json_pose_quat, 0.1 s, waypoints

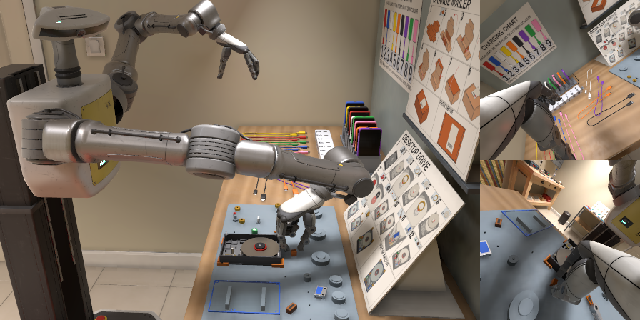R 639 -173 37, -4 -1 -100, -98 -21 4, 9, tips 16 33 134, 16 68 135, 7 47 81, -11 43 71. L 451 419 335, 0 0 -100, -100 0 0, 104, tips 9 10 133, 25 -112 135, 6 -113 135, -11 -113 131. Base. Camera 605 -1133 662, -9 92 -38, 100 9 -2
{"right": {"position": [0.639, -0.173, 0.037], "rotation": [0.015, 0.778, -0.628, -0.014], "gripper": 0.009, "thumb": [0.016, 0.033, 0.134], "index": [0.016, 0.068, 0.135], "middle": [0.007, 0.047, 0.081], "ring": [-0.011, 0.043, 0.071]}, "left": {"position": [0.451, 0.419, 0.335], "rotation": [0.001, -0.707, 0.707, -0.002], "gripper": 0.104, "thumb": [0.009, 0.010, 0.133], "index": [0.025, -0.112, 0.135], "middle": [0.006, -0.113, 0.135], "ring": [-0.011, -0.113, 0.131]}, "base": [0.000, 0.000, 0.000]}

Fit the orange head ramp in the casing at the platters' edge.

{"right": {"position": [0.640, -0.174, 0.032], "rotation": [0.013, 0.776, -0.631, -0.011], "thumb": [0.015, 0.033, 0.134], "index": [0.016, 0.069, 0.135], "middle": [0.007, 0.047, 0.080], "ring": [-0.011, 0.043, 0.072]}, "left": {"position": [0.451, 0.418, 0.336], "rotation": [0.000, -0.707, 0.707, -0.001]}, "base": [0.000, -0.001, 0.000]}
